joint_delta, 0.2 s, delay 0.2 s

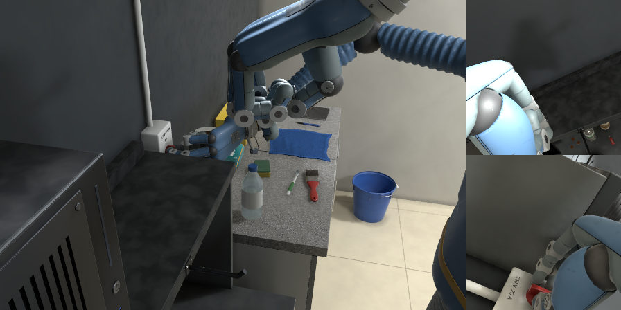R joints 99 30 44 76 90 -35 114, 959 -132 319, 97 18 -14, -18 98 5, 16, tips 25 55 197, 42 97 200, 11 97 199, -19 66 101. L joints 155 63 63 108 99 82 -129, 584 390 693, 5 -9 -99, -99 -12 -4, 0, tips 37 -71 129, 32 -78 199, 10 -70 120, -18 -64 106. Torso joints 465. Camera 500 954 970, 22 -84 -49, -97 -25 0

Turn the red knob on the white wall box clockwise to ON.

R517533501561515507462510t503494501i500502500m500503500r500499506 L473592516570412484690500t499500499i501502499m500500500r500500500
